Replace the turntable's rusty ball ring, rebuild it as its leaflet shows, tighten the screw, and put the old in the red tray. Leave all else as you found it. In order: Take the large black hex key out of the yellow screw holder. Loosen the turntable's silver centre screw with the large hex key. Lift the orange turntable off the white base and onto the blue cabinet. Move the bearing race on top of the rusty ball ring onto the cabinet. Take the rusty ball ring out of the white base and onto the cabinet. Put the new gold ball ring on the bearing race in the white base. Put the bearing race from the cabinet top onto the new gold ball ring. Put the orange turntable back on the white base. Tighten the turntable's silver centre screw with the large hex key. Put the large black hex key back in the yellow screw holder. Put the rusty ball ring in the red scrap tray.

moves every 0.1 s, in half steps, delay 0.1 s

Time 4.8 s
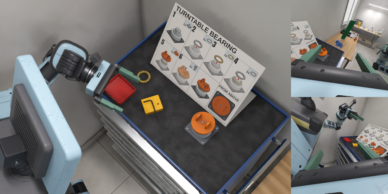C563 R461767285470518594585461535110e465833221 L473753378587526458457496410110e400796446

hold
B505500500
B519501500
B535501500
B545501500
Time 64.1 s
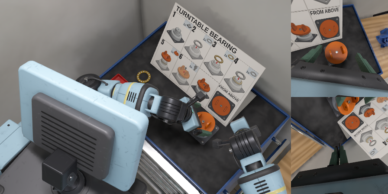C563 R566785360521582553458458581005e572756258 L534808380557580515526500403106e433780399

L507546513
L504538506
L502526502
hold
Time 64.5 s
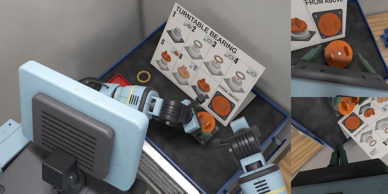C563 R566785360521582553458458581005e572756258 L536816381557580515526500403106e432784398

L500504500
hold
hold
L500500500500500500474
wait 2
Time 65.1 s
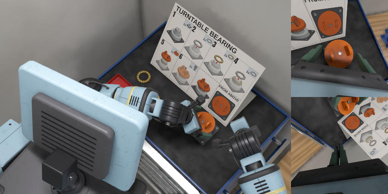C563 R566785360521582553458458581005e572756258 L536817381557580515526500403101e432785397

hold
hold
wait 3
L500494500
L500486500
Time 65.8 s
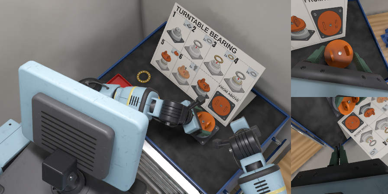C563 R566785360521582553458458581005e572756258 L536817381557580515526500403088e432785397

L500482500
L500484500
L500490500
hold
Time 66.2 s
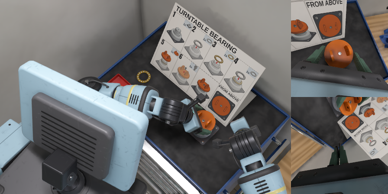C563 R566785360521582553458458581005e572756258 L536814382557580515526500403088e433784398

hold
L492486499
L478474500500498500500
L446478500500496500500
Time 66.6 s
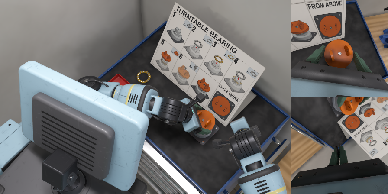C563 R566785360521582553458458581005e572756258 L534812381557580516526500403088e432783398

L414494499500494502500
L394502500500492502500
L392504500500492500500
L404524499500492500500
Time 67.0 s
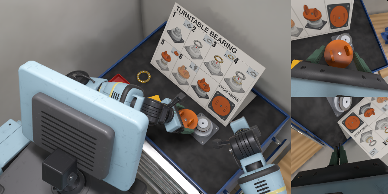C563 R566785360521582554458458581005e572756258 L516810381557580518531500405088e422785405

L422548500500494502500
L456574501500496502500e452536502
L484586501e471538492
L498574500e483532489
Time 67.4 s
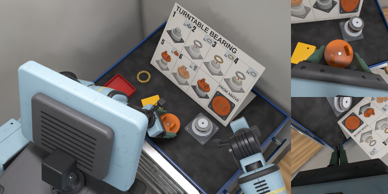C563 R566785360521582554458458581005e572756258 L502822381556581520534500406088e408791408

L500550500
L500524500
hold
hold
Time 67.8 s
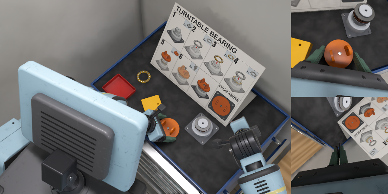C563 R566785360521582553458458581005e572756258 L502831381555581520534500406088e405796407

hold
L500500498500500500514
hold
hold
L500500500
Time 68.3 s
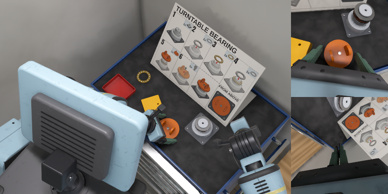C563 R566785360521582553458458581005e572756258 L502831381555581520534500406102e405796407

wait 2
L500478500
L502452500
L508426501
L518414499500502500500
